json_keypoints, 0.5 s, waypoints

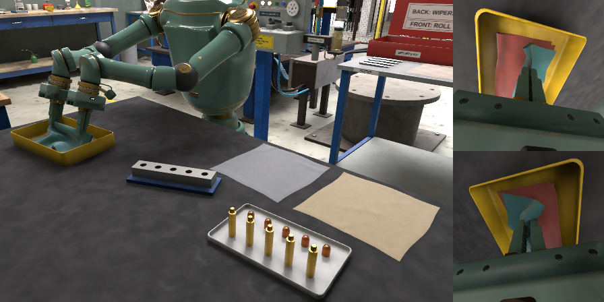R 706 -105 66, 39 8 -92, -90 -15 -40, 8. L 681 44 66, 40 7 -91, 90 15 41, 2. Base. Camera 1106 1087 486, -65 -62 -44, -68 73 0
{"right": {"points": [659.4, -114.2, 175.7, 719.2, -102.9, 71.3, 693.4, -107.2, 59.9]}, "left": {"points": [633.1, 35.6, 175.6, 691.3, 45.5, 70.6, 671.3, 42.2, 61.5]}, "base": [0.0, 0.0, 0.000]}

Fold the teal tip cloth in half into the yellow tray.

{"right": {"points": [652.9, -114.9, 156.1, 695.4, -106.5, 43.5, 672.6, -110.3, 37.2]}, "left": {"points": [625.5, 33.5, 154.8, 667.9, 41.2, 42.3, 649.0, 38.1, 36.8]}, "base": [0.0, -0.1, 0.000]}
